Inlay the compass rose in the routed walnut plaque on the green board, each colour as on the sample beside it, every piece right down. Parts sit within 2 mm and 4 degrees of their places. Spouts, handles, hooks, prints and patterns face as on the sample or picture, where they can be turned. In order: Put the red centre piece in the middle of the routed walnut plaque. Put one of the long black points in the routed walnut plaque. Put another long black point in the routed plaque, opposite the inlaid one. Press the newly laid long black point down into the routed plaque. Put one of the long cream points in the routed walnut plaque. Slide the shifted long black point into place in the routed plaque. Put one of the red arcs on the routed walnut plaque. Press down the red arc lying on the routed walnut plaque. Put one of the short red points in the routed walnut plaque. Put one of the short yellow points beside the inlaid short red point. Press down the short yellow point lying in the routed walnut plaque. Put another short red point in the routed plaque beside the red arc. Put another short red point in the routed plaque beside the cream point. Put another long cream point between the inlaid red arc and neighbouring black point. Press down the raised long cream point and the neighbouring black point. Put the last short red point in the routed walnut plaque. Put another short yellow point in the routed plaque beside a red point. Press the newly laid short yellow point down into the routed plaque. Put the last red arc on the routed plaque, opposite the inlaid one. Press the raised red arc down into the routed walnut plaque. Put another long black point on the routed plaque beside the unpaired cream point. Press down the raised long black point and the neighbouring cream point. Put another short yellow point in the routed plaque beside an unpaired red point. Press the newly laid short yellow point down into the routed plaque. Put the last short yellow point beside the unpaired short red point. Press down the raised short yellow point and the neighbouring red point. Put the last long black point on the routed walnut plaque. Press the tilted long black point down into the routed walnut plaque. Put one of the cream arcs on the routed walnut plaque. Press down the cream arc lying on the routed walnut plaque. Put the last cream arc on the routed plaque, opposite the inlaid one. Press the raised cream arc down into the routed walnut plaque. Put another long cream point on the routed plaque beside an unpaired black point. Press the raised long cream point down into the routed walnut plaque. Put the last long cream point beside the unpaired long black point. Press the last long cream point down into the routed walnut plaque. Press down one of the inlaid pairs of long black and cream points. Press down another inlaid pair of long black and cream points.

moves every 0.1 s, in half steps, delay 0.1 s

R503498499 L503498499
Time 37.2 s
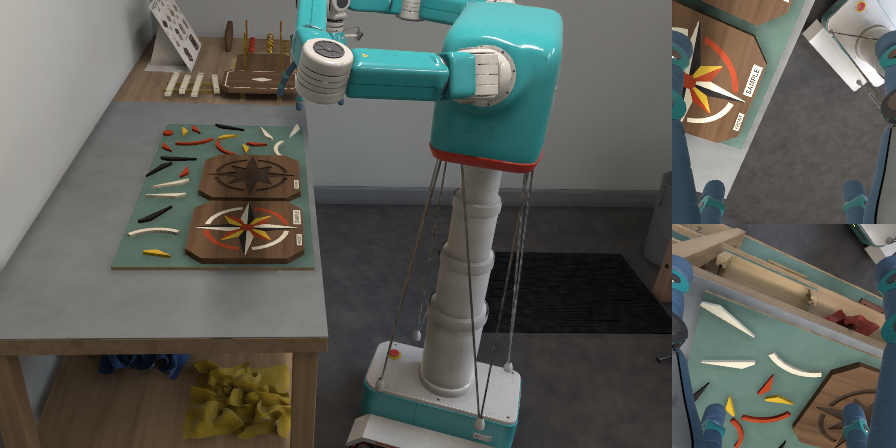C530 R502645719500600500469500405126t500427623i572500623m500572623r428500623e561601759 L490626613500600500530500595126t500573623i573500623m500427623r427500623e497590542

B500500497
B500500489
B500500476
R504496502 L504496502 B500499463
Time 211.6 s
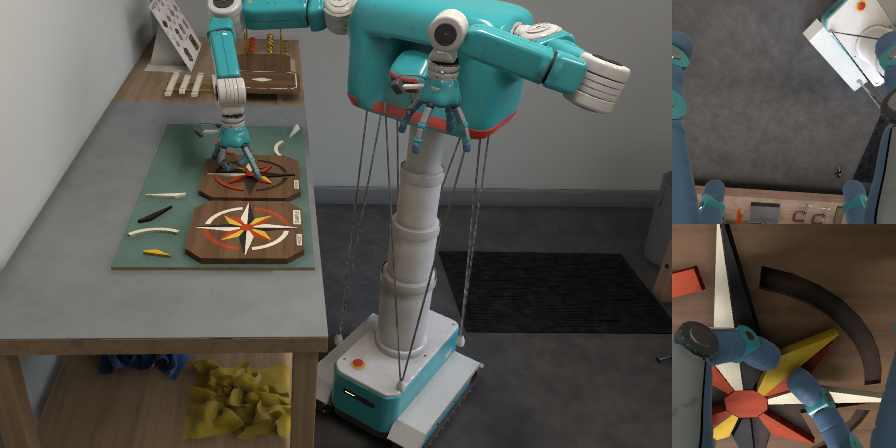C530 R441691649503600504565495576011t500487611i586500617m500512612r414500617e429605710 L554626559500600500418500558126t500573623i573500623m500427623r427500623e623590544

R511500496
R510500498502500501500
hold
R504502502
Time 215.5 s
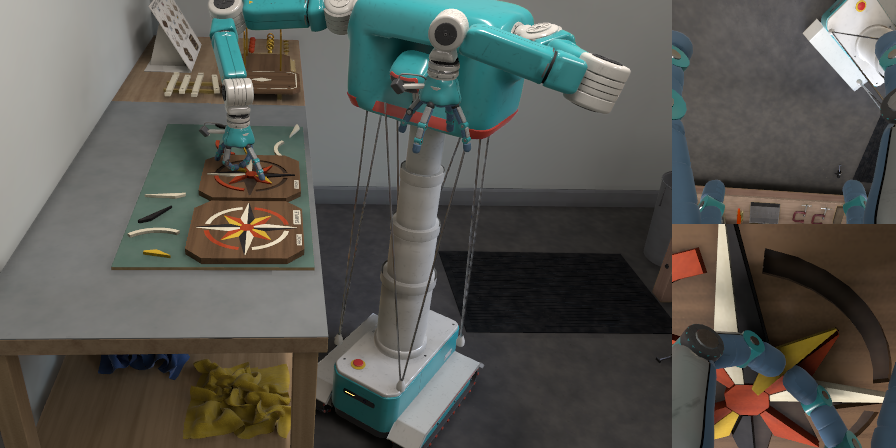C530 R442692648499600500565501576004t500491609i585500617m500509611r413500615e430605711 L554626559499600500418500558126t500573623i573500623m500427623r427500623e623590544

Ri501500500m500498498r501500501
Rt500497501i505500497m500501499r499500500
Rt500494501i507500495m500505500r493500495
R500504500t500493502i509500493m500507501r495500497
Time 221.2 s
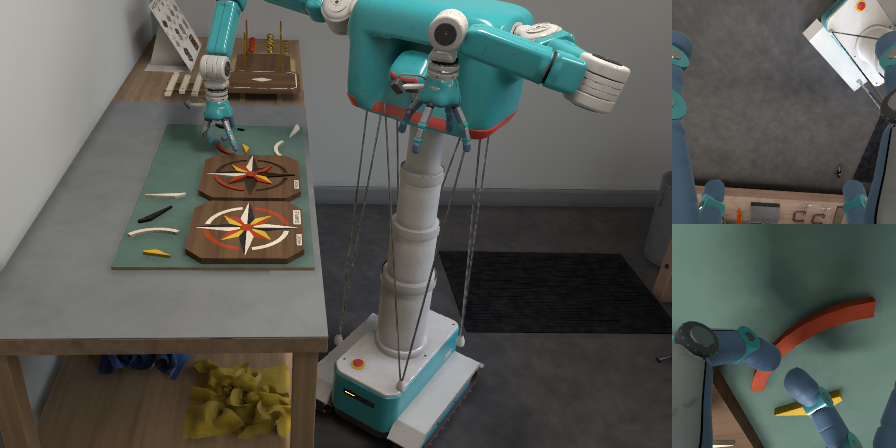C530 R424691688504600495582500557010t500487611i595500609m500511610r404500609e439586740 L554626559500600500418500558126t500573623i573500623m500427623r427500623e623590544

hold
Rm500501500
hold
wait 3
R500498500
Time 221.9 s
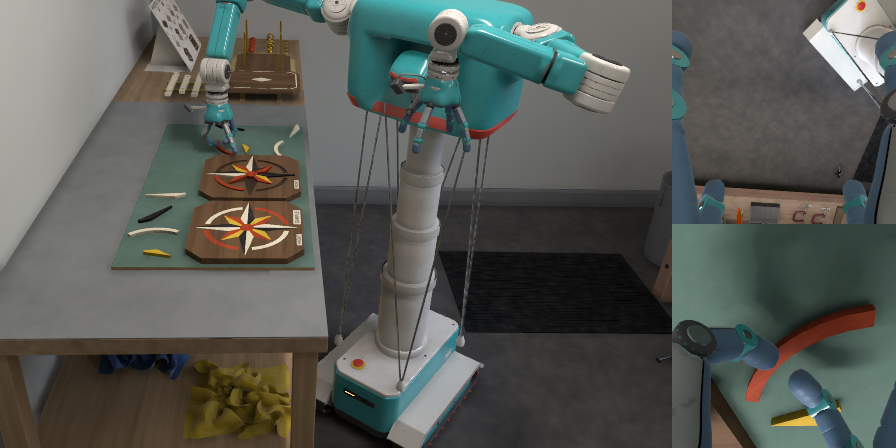C530 R424693689503600494583500556014t500486611i596500608m500514611r404500609e438587739 L554626559500600500418500558126t500573623i573500623m500427623r427500623e623590544

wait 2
R500506500
R500512500
R501514503
R501512503
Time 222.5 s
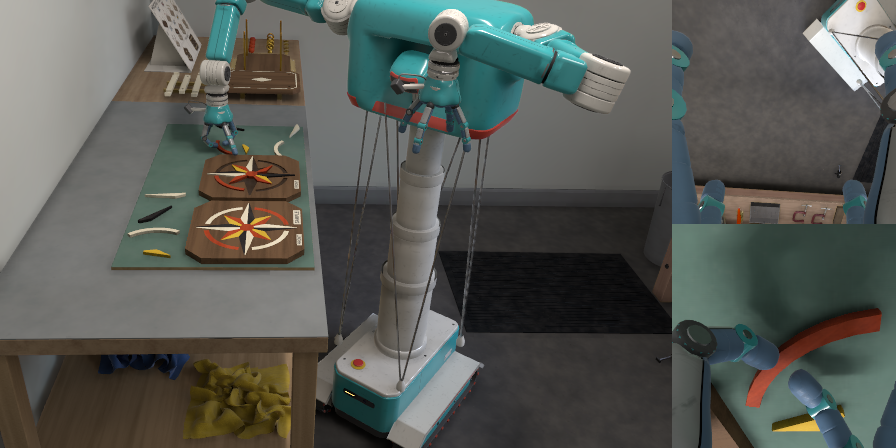C530 R424694689503600494583500556014t500486611i596500608m500514611r404500609e438588739 L554626559500600500418500558126t500573623i573500623m500427623r427500623e623590544

hold
hold
hold
Rt500504500m500496500
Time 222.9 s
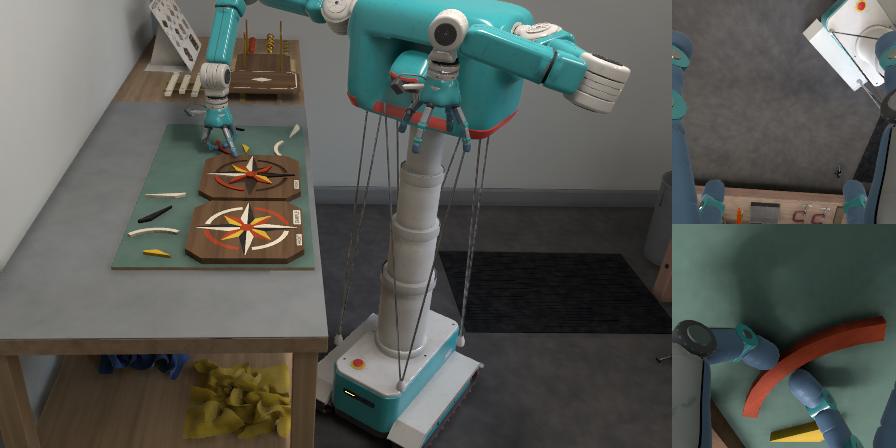C530 R424696689503600494583501556014t500486611i596500608m500514611r403500608e438589738 L554626559500600500418500558126t500573623i573500623m500427623r427500623e623590544

Rt500505500m500495500
Rt500505500m500495500
Rt500505500m500495500
Rt500501499m500497498
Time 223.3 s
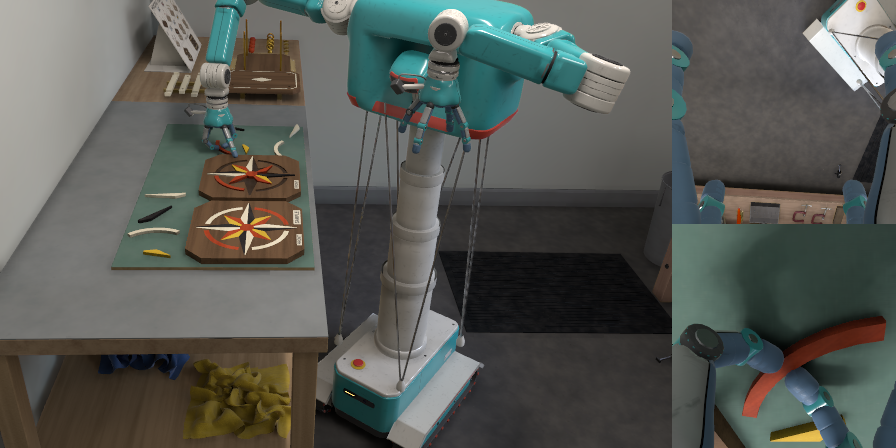C530 R424696689503600494583500556007t500490611i596500608m500510612r403500608e438589738 L554626559500600500418500558126t500573623i573500623m500427623r427500623e623590544

Rt500502498i496500504m500496496r503500502
Ri495500504r504500504
Ri495500504r505500504
Ri495500504
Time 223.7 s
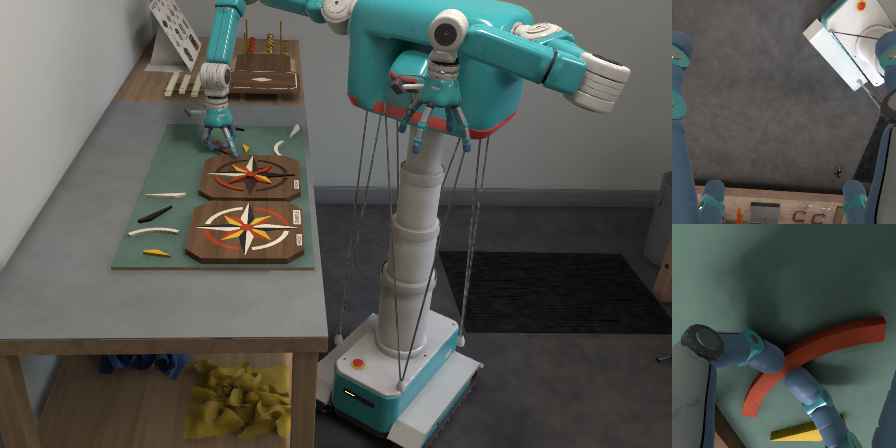C530 R424696689503600494583500556007t500490611i594500610m500510611r404500609e438589738 L554626559500600500418500558126t500573623i573500623m500427623r427500623e623590544

hold
Ri495500504r505500504
hold
hold
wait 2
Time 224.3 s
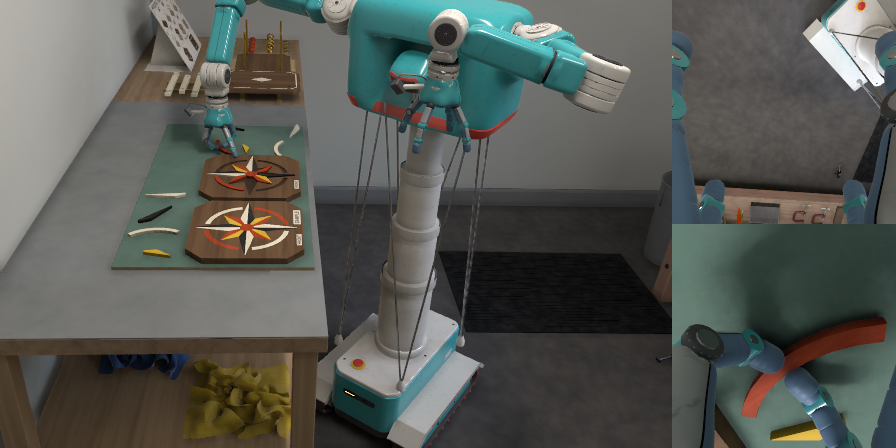C530 R424696689503600494583501556007t500490611i593500611m500510611r405500609e438589739 L554626559499600500418500558126t500573623i573500623m500427623r427500623e623590544

Ri496500503m500497498r504500503
Rt500500499i499500501m500499499r501500501
Rt500499500i501500500m500501500r499500500
Rt500497500m500502500
Rt500496500m500504500
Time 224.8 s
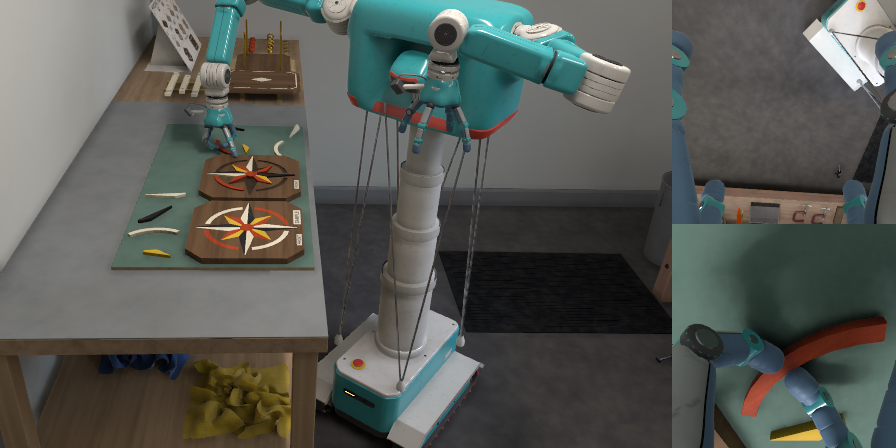C530 R424696689503600494583501556007t500490611i593500611m500510611r404500609e438589739 L554626559499600500418500558126t500573623i573500623m500427623r427500623e623590544

Ri498500501
hold
Ri498500502
Ri497500502r501500501
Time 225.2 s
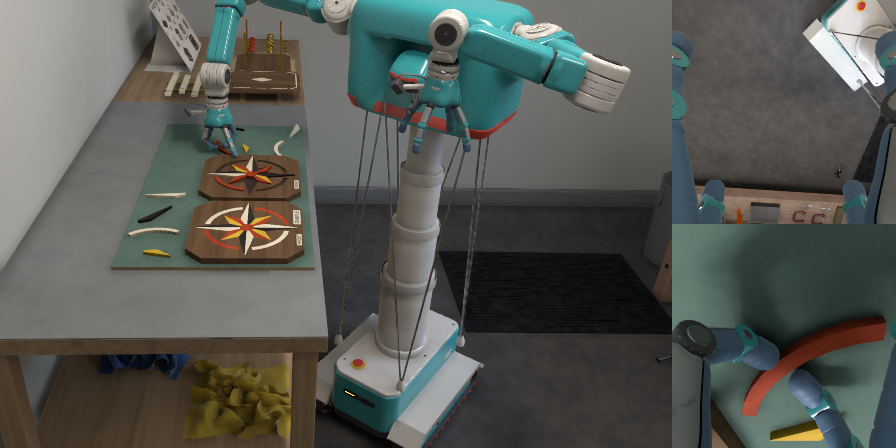C530 R424696689503600495583500556014t500486611i592500612m500514611r404500609e438589738 L554626559499600500418500558126t500573623i573500623m500427623r427500623e623590544

hold
Ri498500501
Ri497500502r501500500
Ri502500498
Ri506500495m500499500
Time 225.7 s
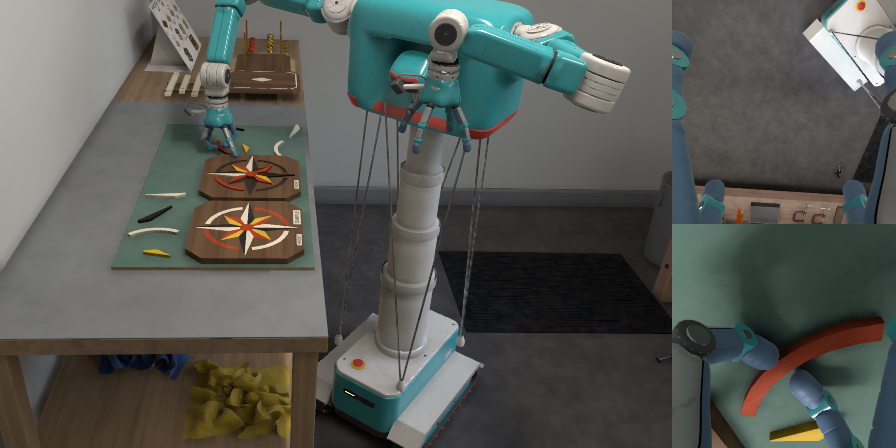C530 R424696689503600495583500556015t500486611i591500613m500514611r404500609e438589738 L554626559499600500418500558126t500573623i573500623m500427623r427500623e623590544

R502502501500502500500i505500496r499500499
R499504502502504501500i504500496
Ri503500496
Ri502500498r499500499
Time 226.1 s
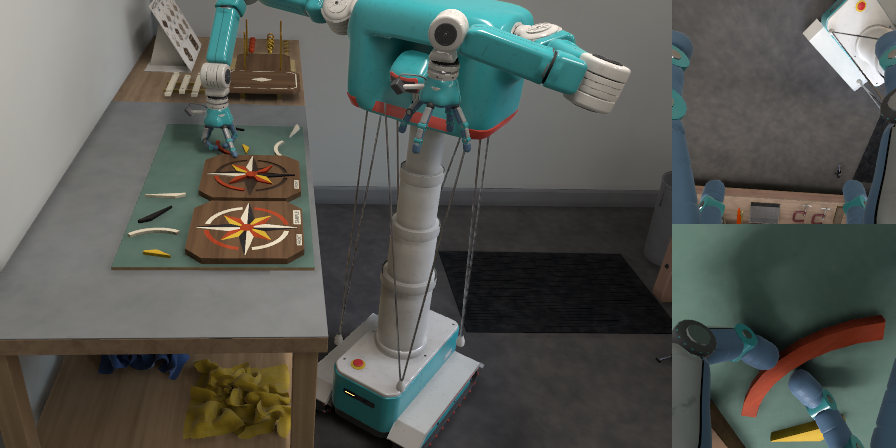C530 R424696689503600495584500555014t500486611i595500610m500514611r404500608e437589738 L554626559499600500418500558126t500573623i573500623m500427623r427500623e623590544

R500500500i502500498r501500500
Rt500504500m500496500
Rt500505500m500495500
Rm500495500
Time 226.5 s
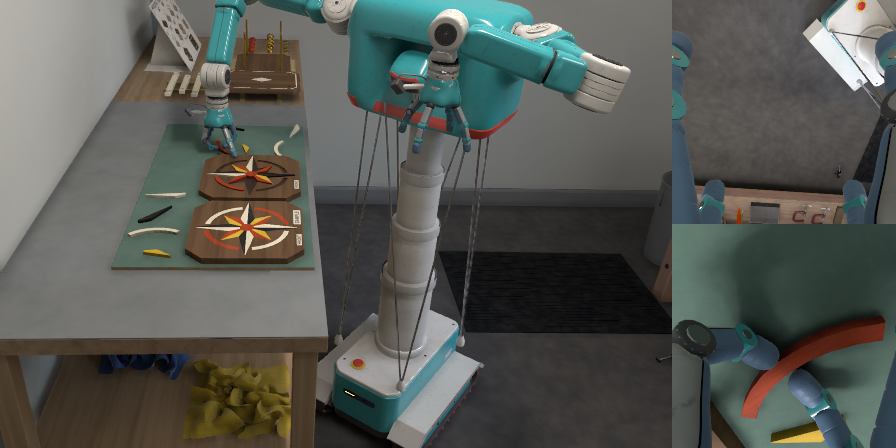C530 R424696689503600495584500555013t500487611i595500610m500513611r403500608e437590738 L554626559499600500418500558126t500573623i573500623m500427623r427500623e623590544

Rt500505500m500495500
Rt500501499i501500499m500498498
Rt500502498i499500501m500496496r502500502
Ri498500502r504500503
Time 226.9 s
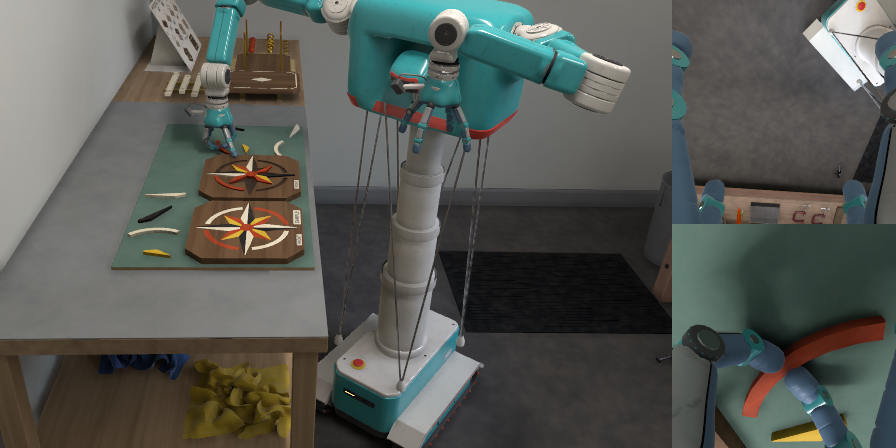C530 R424696689503600495584501555006t500491612i594500610m500510612r404500609e437589738 L554626559499600500418500558126t500573623i573500623m500427623r427500623e623590544

Rt500503498i497500502m500495497r505500504
hold
hold
Ri495500504r505500504
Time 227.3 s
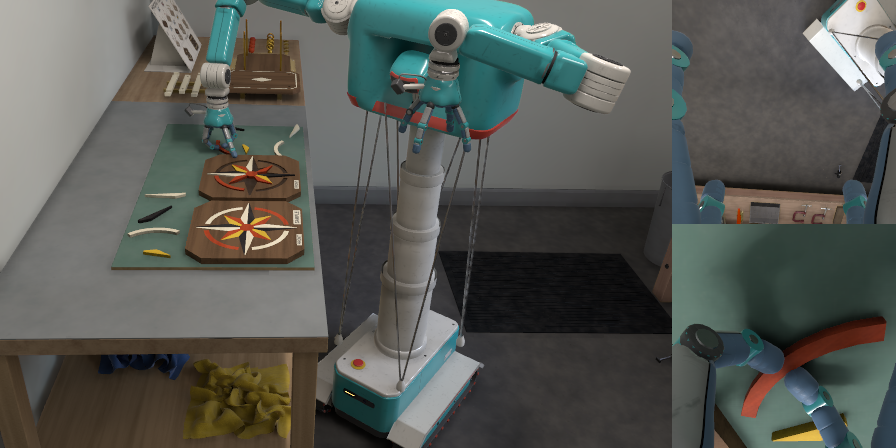C530 R424696689503600494584501555007t500490611i593500611m500510611r405500609e437589738 L554626559499600500418500558126t500573623i573500623m500427623r427500623e623590544

Rt500502499i497500503m500496498r501500501
Rt500501499i499500501m500499499
Rt500499500i501500499m500501500r499500500
Rt500498500i502500499m500503500
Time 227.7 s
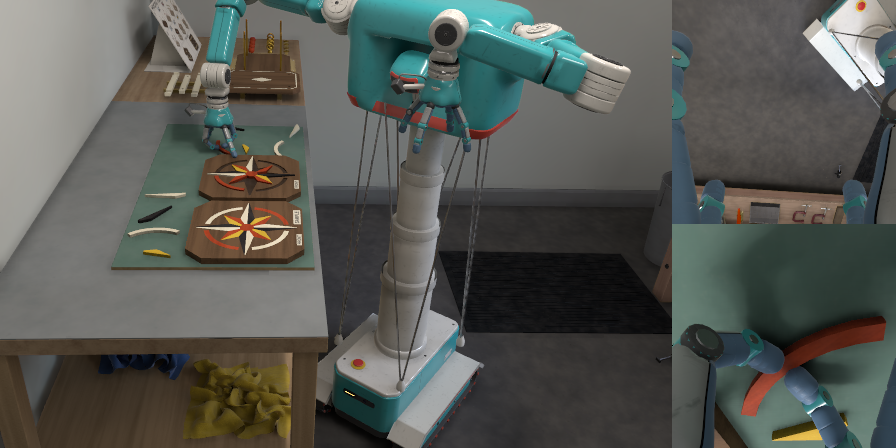C530 R424696689503600494584501555007t500490611i593500612m500510612r405500609e438589738 L554626559499600500418500558126t500573623i573500623m500427623r427500623e623590544

Rt500496500i501500499m500504500r501500501
Rt500496500m500504500r499500499
Ri501500499r498500498
Ri500500499r501500500
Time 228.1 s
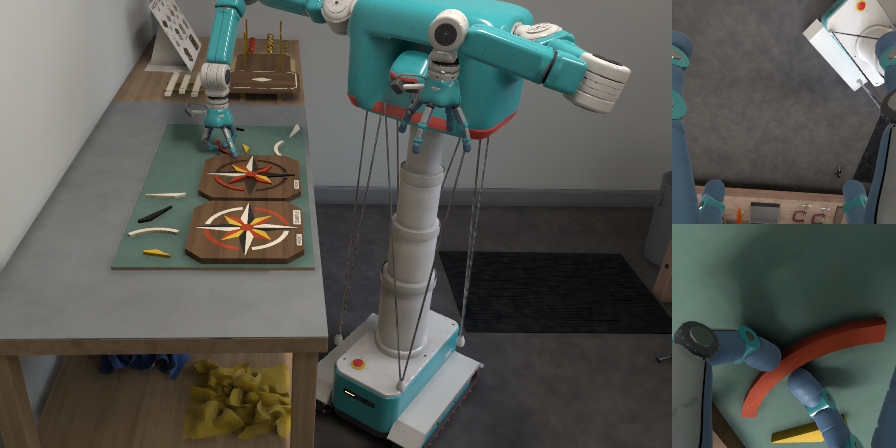C530 R424696689503600495584500555013t500487611i593500611m500513611r402500607e437590738 L554626559499600500418500558126t500573623i573500623m500427623r427500623e623590544

Ri499500500r502500502
hold
Ri499500501r503500503
hold
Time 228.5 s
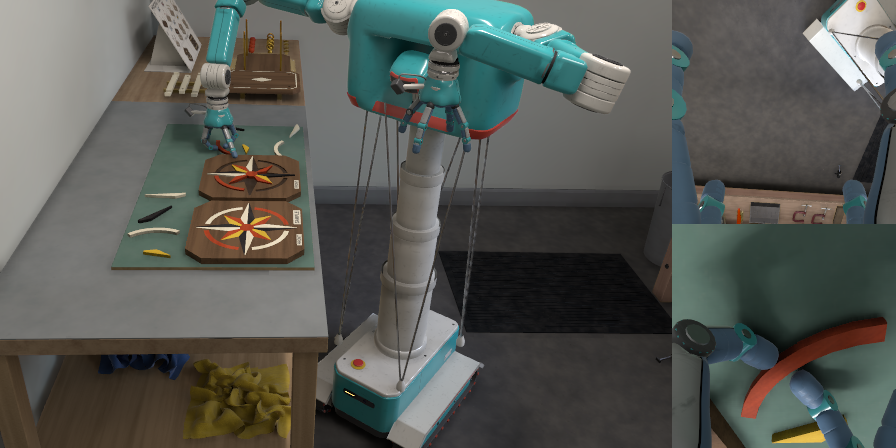C530 R424696689503600495584500555016t500486611i593500610m500515612r402500607e437590738 L554626559499600500418500558126t500573623i573500623m500427623r427500623e623590544

hold
R499500502500502500500t500501500i503500498m500499499r502500502
R499502502498504499500t500504500m500495499
Rt500505500m500495500r501500501
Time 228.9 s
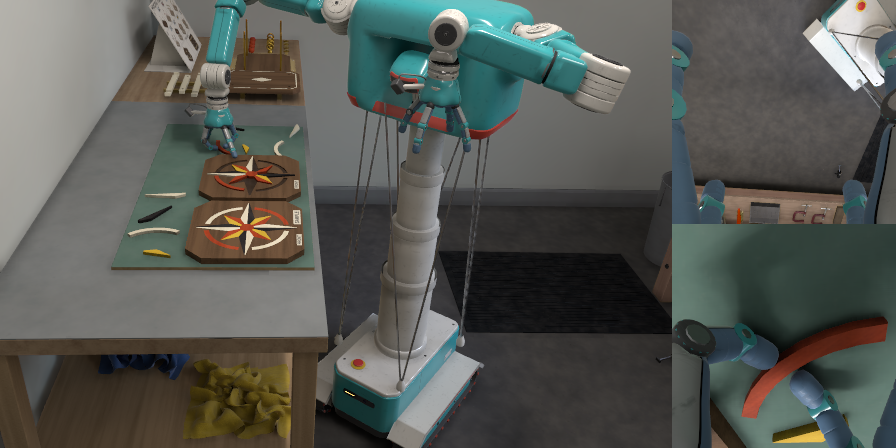C530 R424696689503600495584500554015t500486611i595500610m500514611r402500607e437590738 L554626559499600500418500558126t500573623i573500623m500427623r427500623e623590544

Rm500495500
Rt500505500m500495500
Rt500501499m500498498
Rt500501498i498500502m500496497r504500503
Ri496500503r505500505
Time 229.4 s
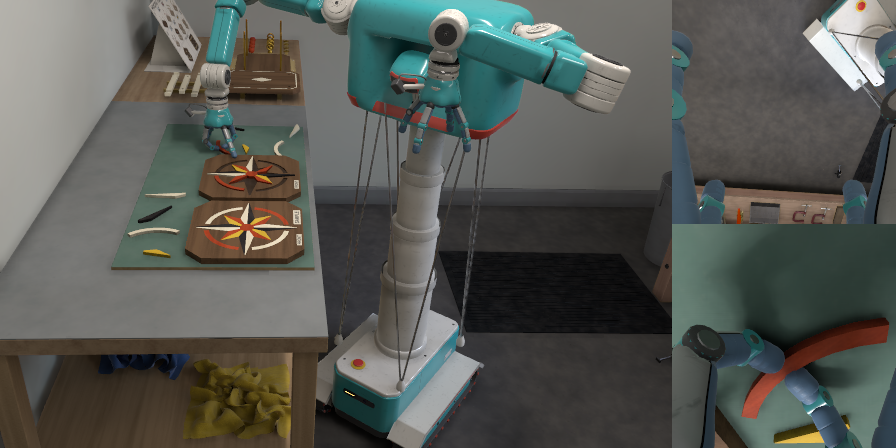C530 R424696689503600494585501553007t500491612i596500608m500511612r402500607e437590738 L554626559499600500418500558126t500573623i573500623m500427623r427500623e623590544

Rt500503498i495500504m500495497r506500505
Ri495500504r505500504
hold
hold
Rt500501500i497500502m500498499r502500502
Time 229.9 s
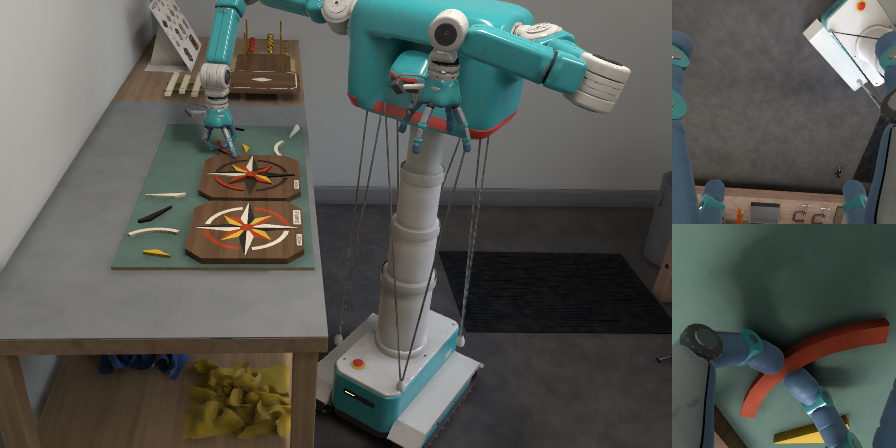C530 R424696689503600494585501553007t500490611i595500609m500510611r403500608e437590738 L554626559499600500418500558126t500573623i573500623m500427623r427500623e623590544

Rt500499500i501500500m500499500r500500501
Rt500498500m500502500
Rt500497500i500500501m500503500
Rt500497500m500504500r499500499
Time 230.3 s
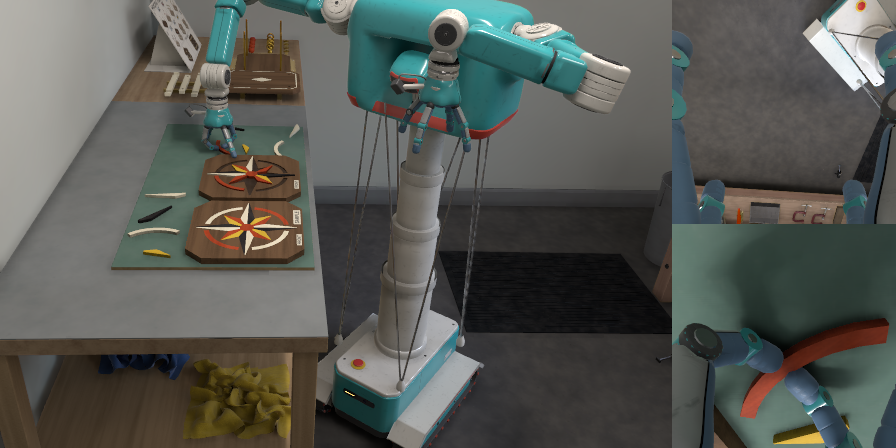C530 R424697689503600494585500553008t500489611i596500608m500511611r402500607e437590738 L554626559499600500418500558126t500573623i573500623m500427623r427500623e623590544

Rm500503500r499500500
Ri500500499
Ri499500500r499500499
Ri501500499r502500501
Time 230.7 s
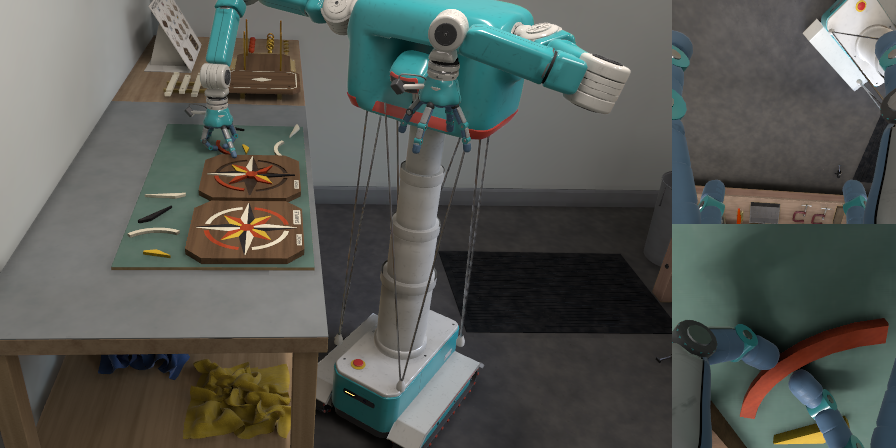C530 R424697689503600494585500553014t500486611i595500609m500514611r402500606e437590738 L554626559499600500418500558126t500573623i573500623m500427623r427500623e623590544

Ri501500499r502500502
Ri501500499r503500503
Ri501500499
Rr503500503
R501498503t500501500i501500498m500499500
R499496502498504499500r503500503
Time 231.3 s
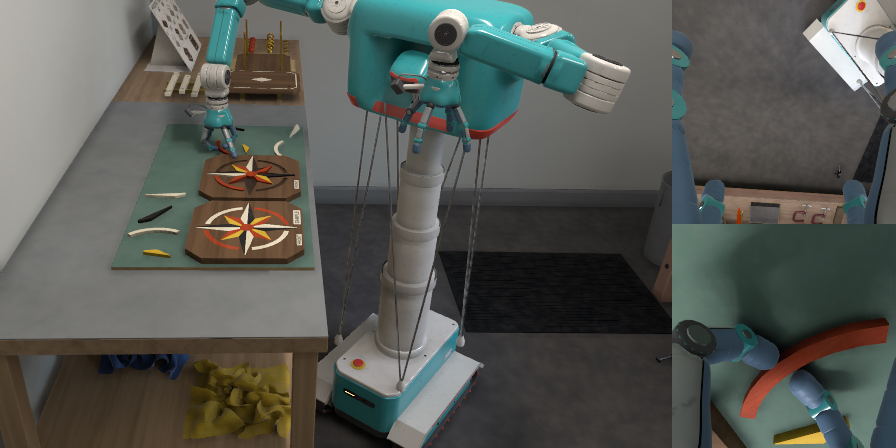C530 R424696689503600494585500553015t500486611i595500609m500514611r402500607e437590738 L554626559499600500418500558126t500573623i573500623m500427623r427500623e623590544

Rt500505500i501500499m500495500r502500502
R499498502500504500500m500495500
Rt500505500m500495500
R502498501t500505500m500494500
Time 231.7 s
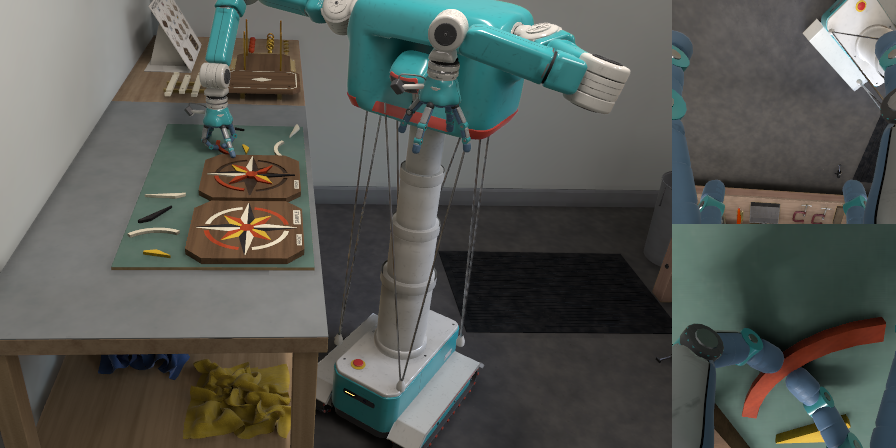C530 R424696689503600494586500551007t500490611i595500610m500511612r403500608e438589739 L554626559500600500418500558126t500573623i573500623m500427623r427500623e623590544

Rt500501498i501500499m500497497
Rt500502498i499500501m500495496r503500503
Rt500502497i498500502r505500504
Ri497500502m500496497
Ri496500503r505500504
hold
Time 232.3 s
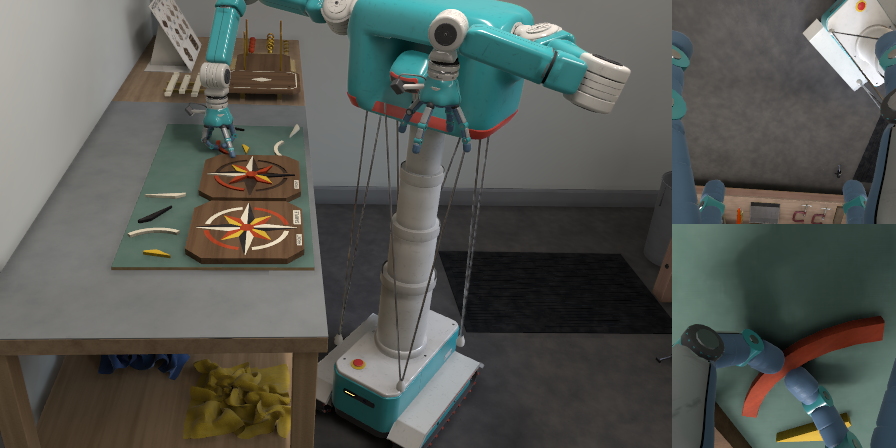C530 R424696689503600494586500551007t500491611i594500611m500510612r405500609e438589739 L554626559499600500418500558126t500573623i573500623m500427623r427500623e623590544

Ri495500504r505500504
R500494500
R500484500
R502474501i495500504r505500504
R503466499500504500500r505500504
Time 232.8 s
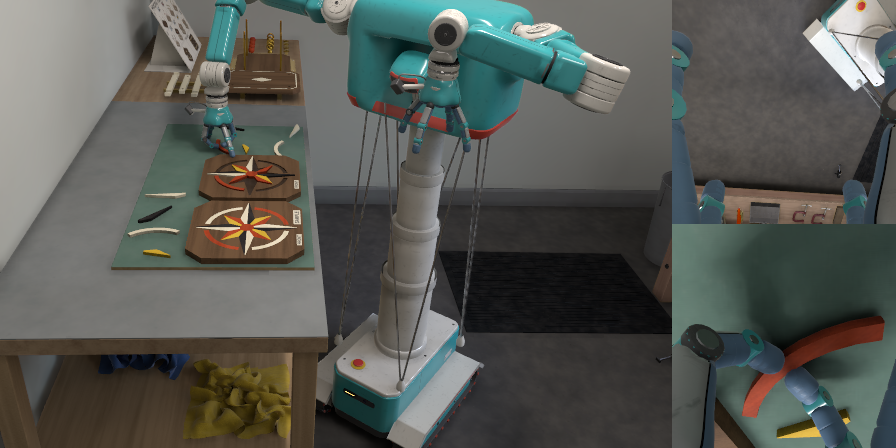C530 R424695689503600494586500551007t500491611i590500613m500510612r408500612e438588739 L553626559500600500418500558126t500573623i573500623m500427623r427500623e623590544

R505462498500510500500i498500501r505500504
R510466494500518500500i500500499
R513476491500526500500
R517488488502532501500i498500501r500500499
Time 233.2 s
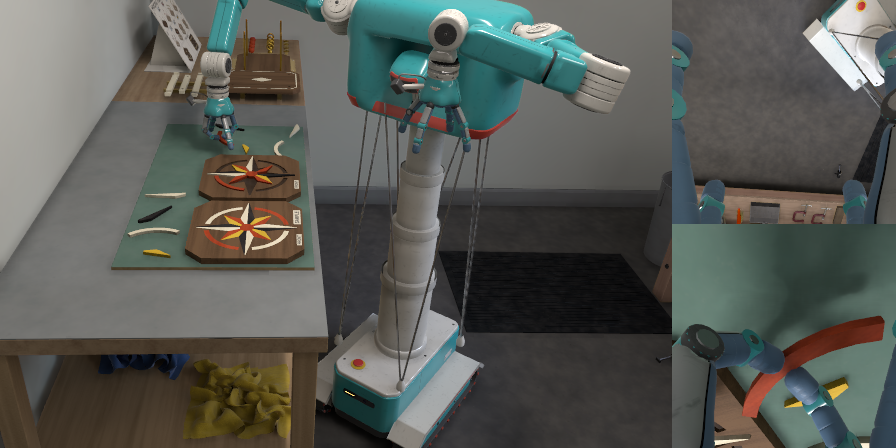C530 R425688688503600494590500544007t500491611i587500616m500510612r413500616e440584741 L554626559500600500418500558126t500573623i573500623m500427623r427500623e623590544

R520494487503536499500
R520498487501536498500
R520498487500536500500t500502499r501500501
R520498487500536500500
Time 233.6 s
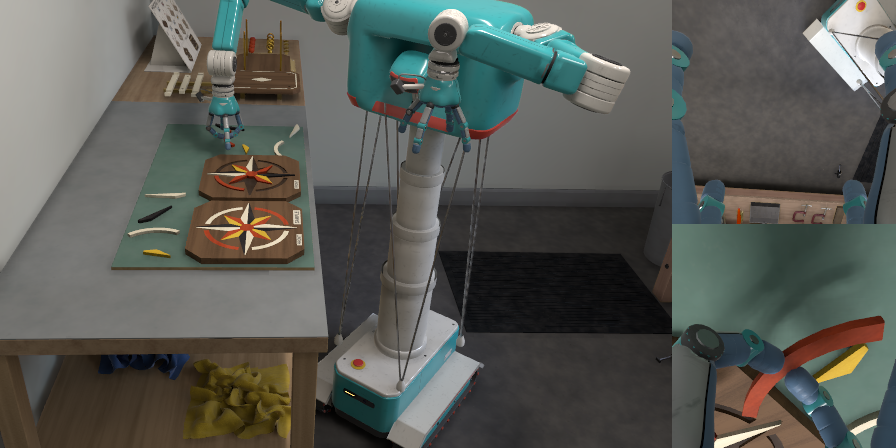C530 R429686685501600494598500519007t500491611i586500616m500510612r414500616e440584741 L553626559500600500418500558126t500573623i573500623m500427623r427500623e623590544

R521498488500536500500
R521498488502538501500
R520498487503538499500
R520498487501536498500
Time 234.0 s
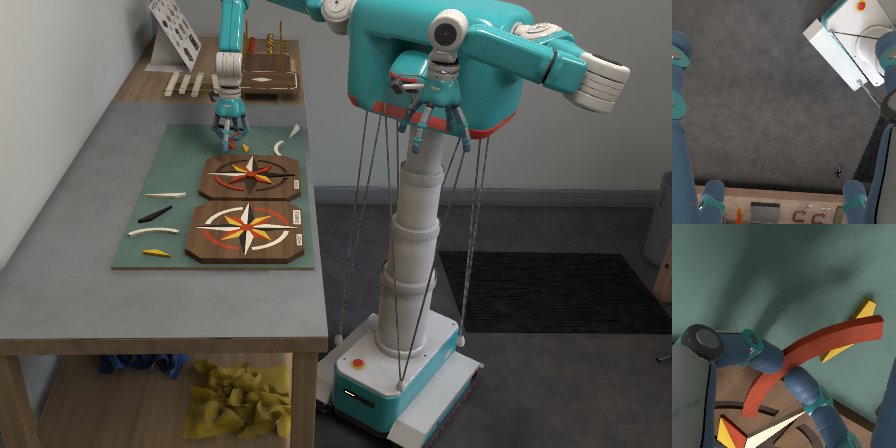C530 R433686682499600495600500491006t500490611i585500617m500510612r415500617e439585740 L554626559500600500418500558126t500573623i573500623m500427623r427500623e623590544

R520498487500536500500e494500490
R519498489500536500500
R520496487500536500500
R520498487501538498500
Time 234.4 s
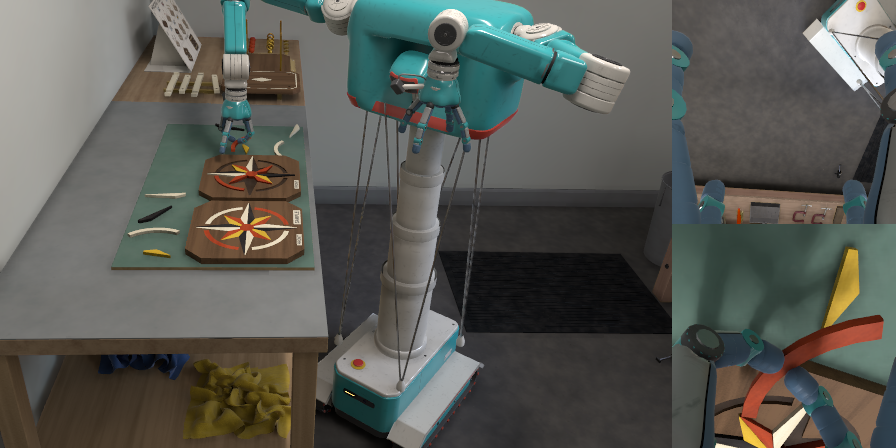C530 R437686680498600495593500464006t500490611i585500617m500510612r415500617e438586738 L554626559500600500418500558126t500573623i573500623m500427623r427500623e623590544

R520498487501538498500
R520498487502536501500
R520498487500536500500
R520498487501536498500
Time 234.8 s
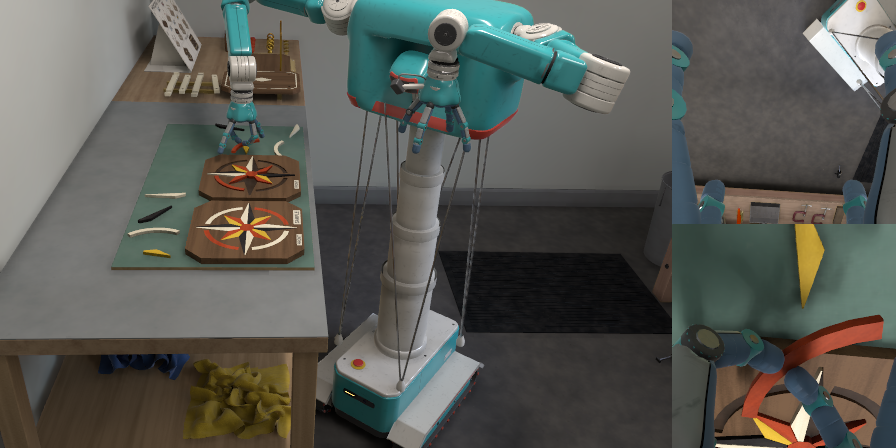C530 R442686677497600497579500439006t500490611i585500617m500510612r415500617e436589735 L554626559500600500418500558126t500573623i573500623m500427623r427500623e623590544

R520498487501536498500
R520496487500538500500
R520496487500538500500
R520498487501536498500
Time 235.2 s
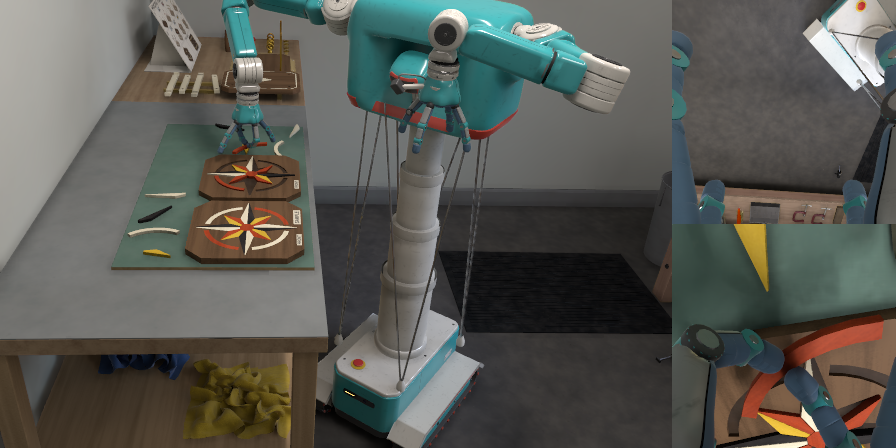C530 R446686674497600498559500419006t500490611i585500617m500510612r415500617e435591733 L553626559500600500418500558126t500573623i573500623m500427623r427500623e623590544

R520498487501536498500
R520498487501536498500
R519498489500536500500
R521498488500536500500
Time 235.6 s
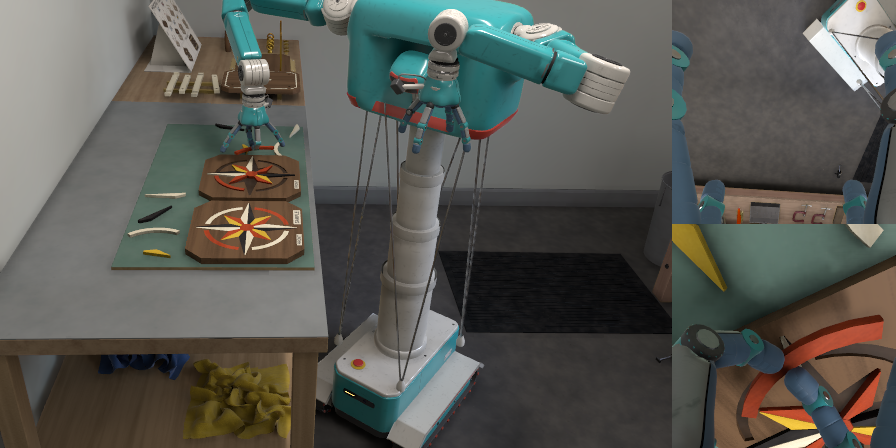C530 R450686671498600499534500406006t500490611i585500617m500510612r415500617e434595730 L553626559500600500418500558126t500573623i573500623m500427623r427500623e623590544

R520498487500536500500
R520498487501536498500
R519498489501536498500
R520496487500538500500
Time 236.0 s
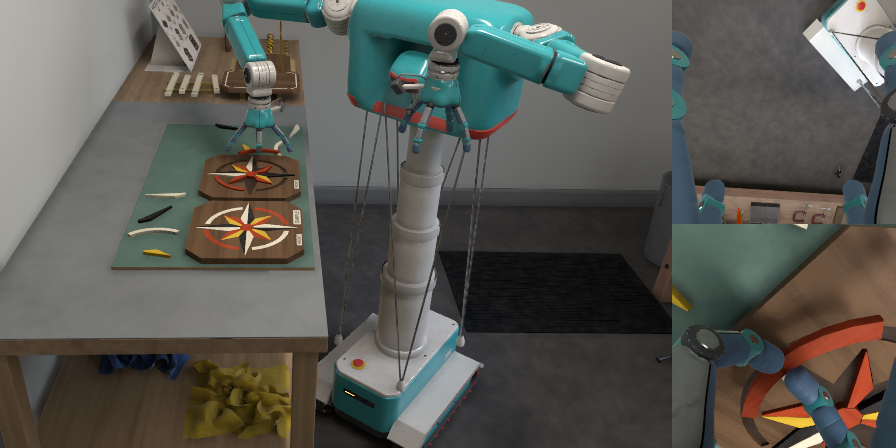C530 R454687668498600500507500400006t500490611i585500617m500510612r415500617e433598727 L554626559500600500418500558126t500573623i573500623m500427623r427500623e623590544

R520496487500538500500
R521498488500536500500
R520498487500536500500
R520498487498536499500
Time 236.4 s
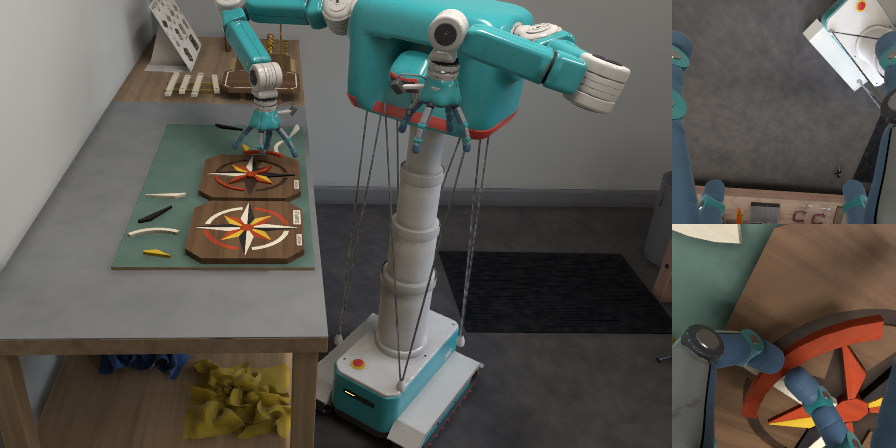C530 R459686665498600500479500402006t500490611i585500617m500510612r415500617e432602724 L554626559500600500418500558126t500573623i573500623m500427623r427500623e623590544

R519498489499536497500e497510483
R519498489501536498500
R517496488500534500500
R516496490500530500500
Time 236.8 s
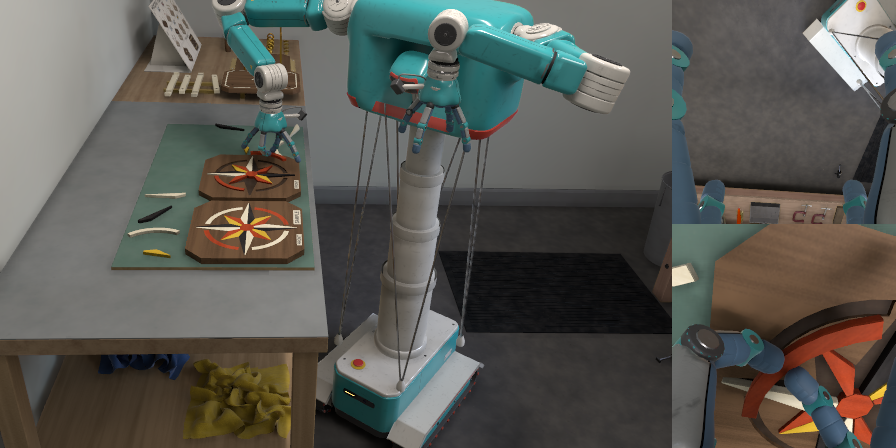C530 R463687662499600500452500412006t500490611i585500617m500510612r415500617e431605721 L554626559500600500418500558126t500573623i573500623m500427623r427500623e623590544

R514500494500524500500
R512506495500518500500
R506510496498512499500
R503512499
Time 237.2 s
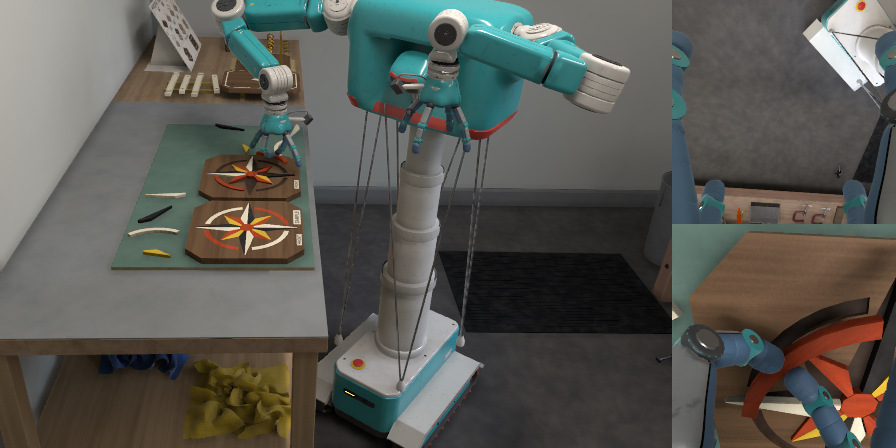C530 R466687660499600500437500423006t500490611i585500617m500510612r415500617e431609718 L554626559500600500418500558126t500573623i573500623m500427623r427500623e623590544

R503510499500502500500
R502504501
hold
hold
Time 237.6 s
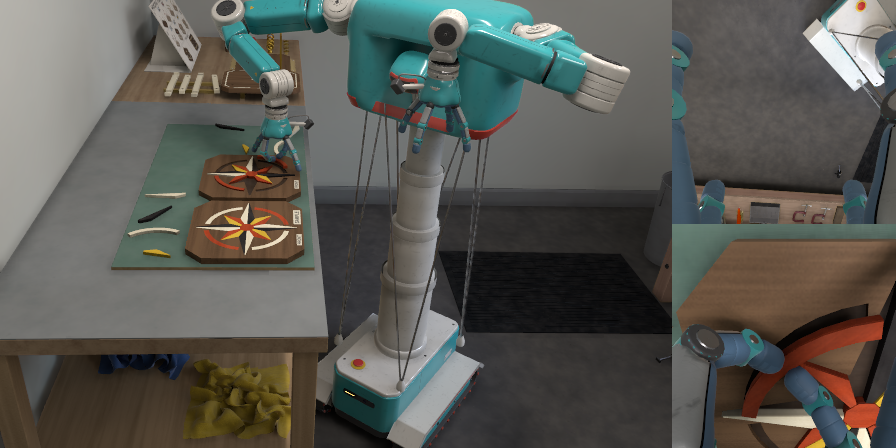C530 R466690660499600500434500425006t500490611i585500617m500510612r415500617e431611718 L554626559500600500418500558126t500573623i573500623m500427623r427500623e623590544

hold
hold
R504502502501500498500
R503506504504500497500
R503508504
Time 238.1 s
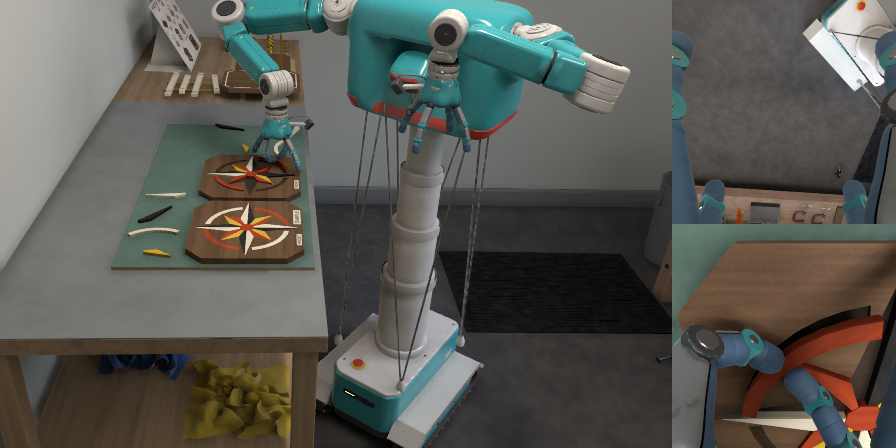C530 R466690660500600501434501425006t500490611i585500617m500510612r415500617e431611718 L554626559500600500418500558126t500573623i573500623m500427623r427500623e623590544

R502506501
R500504500
hold
R500500500
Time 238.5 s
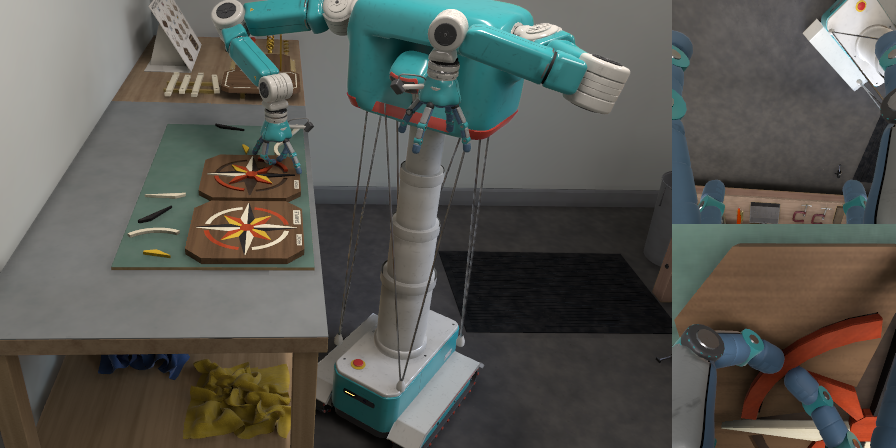C530 R466692660501600502434502425006t500490611i585500617m500510611r415500617e431612717 L554626559500600500418500558126t500573623i573500623m500427623r427500623e623590544

R499498497
hold
R500498500
R502502501
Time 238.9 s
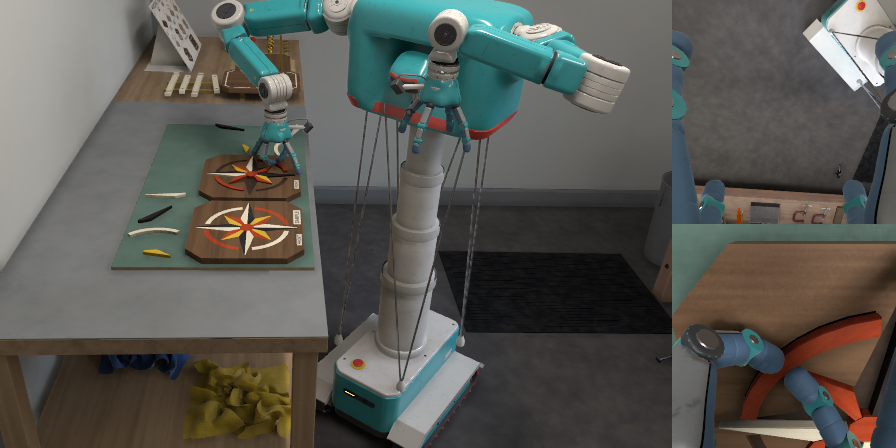C530 R466692660501600502434502425006t500490611i585500617m500510611r415500617e431612717 L553626559500600500418500558126t500573623i573500623m500427623r427500623e623590544

R501502503
R501502503
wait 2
Rt500501499m500498499
Rt500500501m500499500
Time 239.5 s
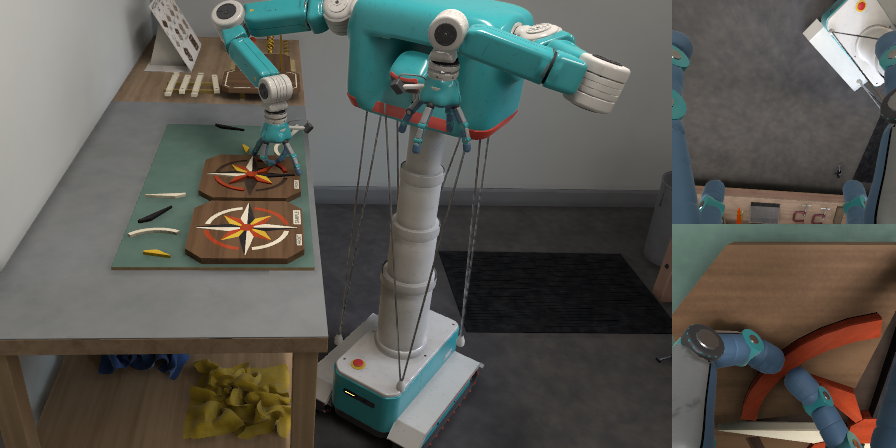C530 R466692660501600502434502425007t500490611i585500617m500510611r415500617e431613717 L554626559499600500418500558126t500573623i573500623m500427623r427500623e623590544

R499496502t500498500m500502500
R501488503t500497500m500503500
R509480496496500496500t500495500m500505500
R522472482487500487500t500491500i505500497m500509500r495500497
